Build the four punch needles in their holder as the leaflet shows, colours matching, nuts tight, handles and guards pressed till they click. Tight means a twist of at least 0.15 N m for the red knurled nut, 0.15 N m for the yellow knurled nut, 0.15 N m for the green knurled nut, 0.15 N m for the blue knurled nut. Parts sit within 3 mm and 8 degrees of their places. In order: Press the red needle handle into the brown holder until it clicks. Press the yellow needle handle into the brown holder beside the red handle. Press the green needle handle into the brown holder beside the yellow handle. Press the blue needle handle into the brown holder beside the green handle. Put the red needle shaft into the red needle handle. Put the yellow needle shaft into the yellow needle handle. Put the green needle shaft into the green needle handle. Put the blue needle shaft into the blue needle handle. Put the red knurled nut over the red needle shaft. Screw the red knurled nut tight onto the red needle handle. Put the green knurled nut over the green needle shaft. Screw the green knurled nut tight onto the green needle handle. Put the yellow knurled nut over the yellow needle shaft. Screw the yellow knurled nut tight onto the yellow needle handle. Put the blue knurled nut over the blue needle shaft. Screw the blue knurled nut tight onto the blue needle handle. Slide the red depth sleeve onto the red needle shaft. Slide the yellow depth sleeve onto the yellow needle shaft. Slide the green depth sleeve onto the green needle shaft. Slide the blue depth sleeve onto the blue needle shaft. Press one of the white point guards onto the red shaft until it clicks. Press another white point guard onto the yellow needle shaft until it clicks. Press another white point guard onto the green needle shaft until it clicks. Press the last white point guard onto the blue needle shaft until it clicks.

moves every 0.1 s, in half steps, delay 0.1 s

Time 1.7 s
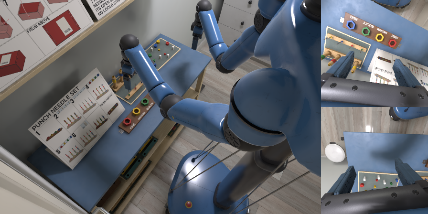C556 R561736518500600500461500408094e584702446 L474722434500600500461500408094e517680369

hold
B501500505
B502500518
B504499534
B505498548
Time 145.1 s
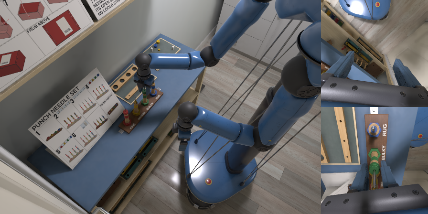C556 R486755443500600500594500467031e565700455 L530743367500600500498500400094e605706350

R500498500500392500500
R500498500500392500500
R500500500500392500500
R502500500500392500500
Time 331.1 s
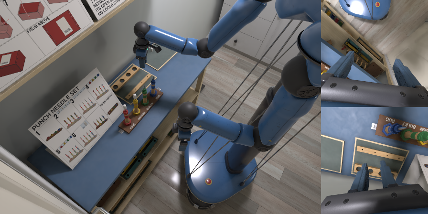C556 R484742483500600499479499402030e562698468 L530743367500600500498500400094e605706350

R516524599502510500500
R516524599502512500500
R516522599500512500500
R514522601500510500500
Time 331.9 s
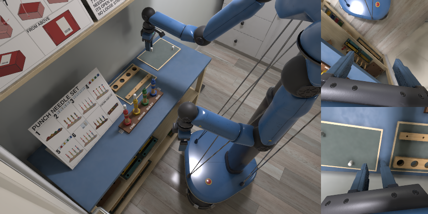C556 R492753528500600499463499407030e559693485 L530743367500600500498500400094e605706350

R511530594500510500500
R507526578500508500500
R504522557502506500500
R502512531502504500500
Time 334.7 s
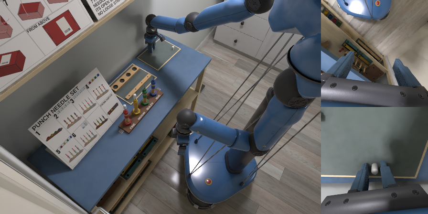C556 R495782552500600500455500411030e549689504 L530755367500600500498500400094e605718350

R502500500500500500470
R502500500
R500498500
hold
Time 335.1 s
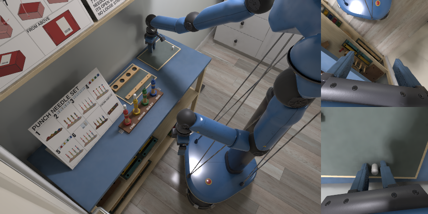C556 R495782552500600500455500411030e549689504 L530755367500600500498500400094e605718350

hold
hold
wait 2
R500496500e502498498 L500496500
R500482500e502486498 L500482500e500482500
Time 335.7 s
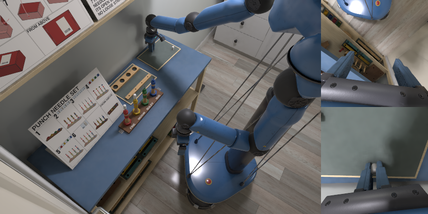C556 R495782552500600500455500411014e549689504 L530755367500600500498500400094e605718350

R500466500e502470498 L500466500e500466500
R502456498e505464497 L500456500e500460500
R502456498e505464497 L502456498e500460500
R500462500e500460500 L502462498e502460500
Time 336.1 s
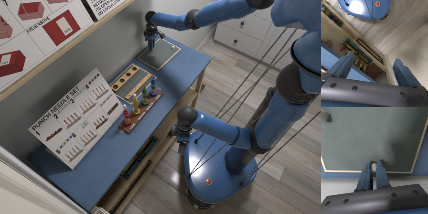C556 R495775552500600500455500411014e550684504 L530748367500600500498500400094e604712350

R500476500e495462505 L500478500e502468500
hold
hold
hold
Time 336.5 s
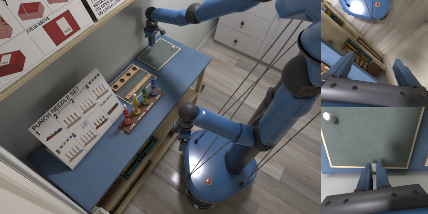C556 R495770552500600500455500411014e549677504 L530743367500600500498500400094e605706350

hold
hold
R498490473
R496482445
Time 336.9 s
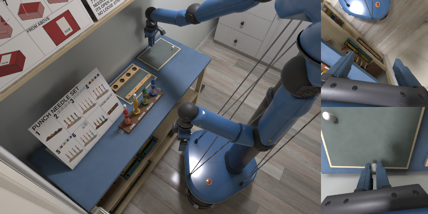C556 R495770552500600500455500411014e550677504 L530743367500600500498500400094e605706350

R495476421
R495470408
R494470402
R494470402
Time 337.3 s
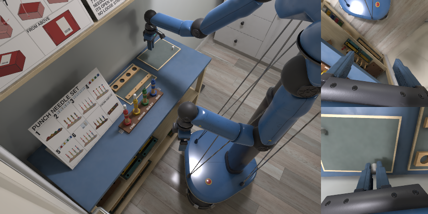C556 R494765536500600500455500411014e558690490 L530743367500600500498500400094e605706350

R494470402
R491468404
R491466404
R494466402
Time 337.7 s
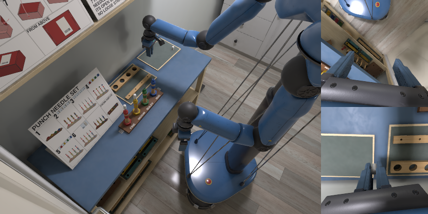C556 R492758515500600501455500411014e563697478 L530743367500600500498500400094e605706350

R495464404
R493462404
R493464404
R495464406
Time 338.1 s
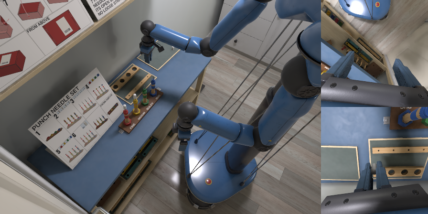C556 R490750493500600501455500411014e567700470 L530743367500600500498500400094e605706350

R495464406
R495464406
R495464404
R494468402
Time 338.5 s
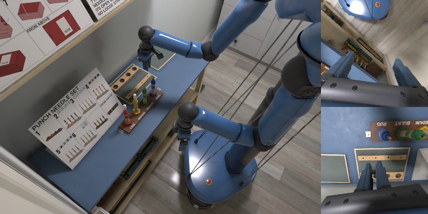C556 R489742472500600501455500411014e567700463 L530743367500600500498500400094e605706350

R492474402
R493482406
R493494422
R496504443
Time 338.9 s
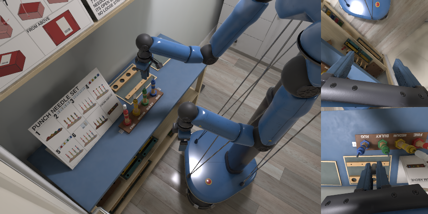C556 R487736451500600501455500411014e564699457 L530743367500600500498500400094e605706350

R498506471
R499502492
hold
hold
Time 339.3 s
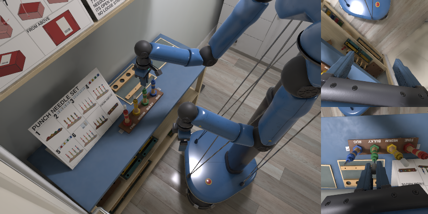C556 R487737443500600500455500411014e563699454 L530743367500600500498500400094e605706350

R500508502
R498518502
R498526500
R500528500
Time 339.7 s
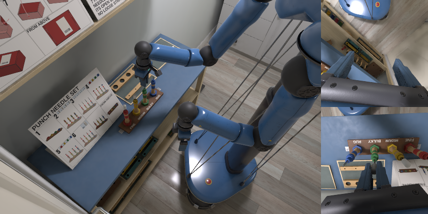C556 R486739443500600500455500411014e563699454 L530743367500600500498500400094e605706350

R502526500
R500522500
R500518500
R500520500
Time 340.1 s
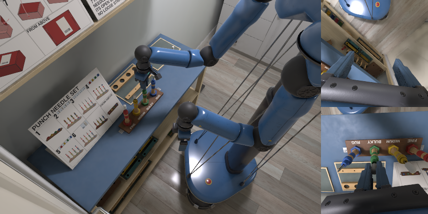C556 R486744443500600500455500411014e564699454 L530743367500600500498500400094e605706350

R500522500
R500518502
R502510502
R502502500
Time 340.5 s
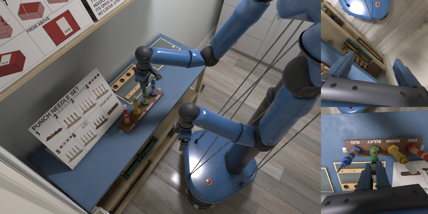C556 R486745443499600500455500411014e564699454 L530743367500600500498500400094e605706350

R500496500
R500490500
R500488500
hold
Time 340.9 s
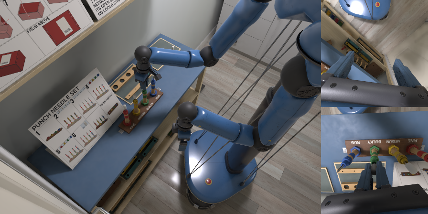C556 R486745443500600500455500411014e564699454 L529743367500600500498500400094e605706350

hold
R500488500500500500516
hold
hold
hold
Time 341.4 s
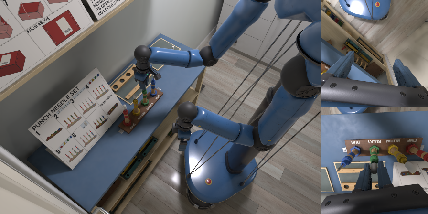C556 R486743443500600500455500411026e564699454 L529743367500600500498500400094e605706350

R506502501500500500500
hold
R500502500
hold
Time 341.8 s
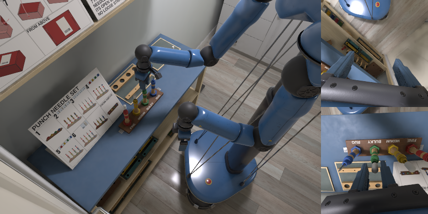C556 R486743443499600500455500411030e564699455 L530743367500600500498500400094e605706350

hold
hold
R500476498
R502456502
R505456523
